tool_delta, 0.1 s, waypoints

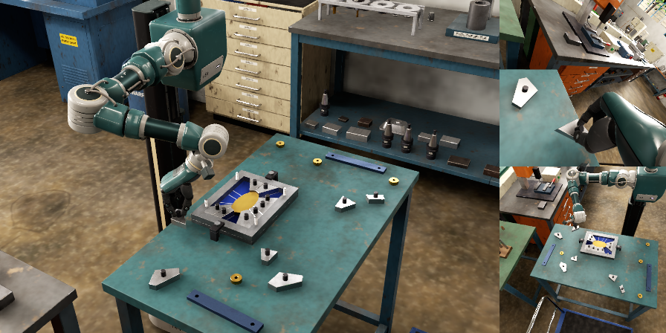R -209 891 1197, 0 100 0, -100 0 -8, 2, tips 15 35 125, 17 57 126, 6 45 63, -10 43 56, -22 42 51. Base. Camera 993, -1 53 85, 100 3 0

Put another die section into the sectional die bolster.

R495495499500500508499t501512496i502488496m500500500r500500500l500500500 B500500500
